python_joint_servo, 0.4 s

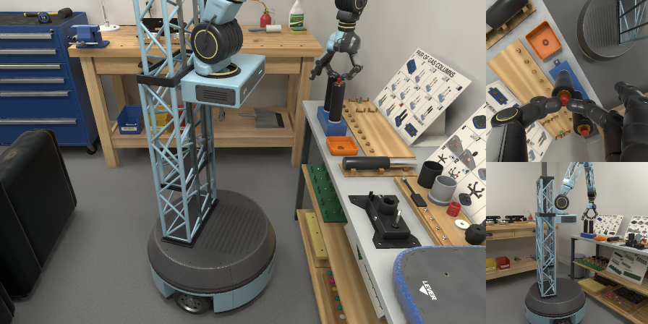R joints 13 20 47 131 -24 37 -112, 467 218 989, 0 0 -100, -96 28 0, 6, tips 0 -21 160, 30 94 176, 0 9 160, -30 94 176. Torso joints 509. Base. Camera 493 -1124 1450, -24 80 -55, 96 29 1
arm.servo_j([0.226, 0.346, 0.814, 2.292, -0.422, 0.648, -1.955])
arm.gripper.move(0.006)
arm.move_thumb(0.000, -0.021, 0.160)
arm.move_index(0.030, 0.094, 0.176)
arm.move_middle(0.000, 0.009, 0.160)
arm.move_ring(-0.030, 0.094, 0.176)
torso.move(0.509)
base.move(0.000, 0.000, 0.000)

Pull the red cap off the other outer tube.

arm.servo_j([0.232, 0.357, 0.807, 2.278, -0.427, 0.655, -1.965])
arm.gripper.move(0.000)
arm.move_thumb(0.000, -0.006, 0.151)
arm.move_middle(0.000, -0.009, 0.149)
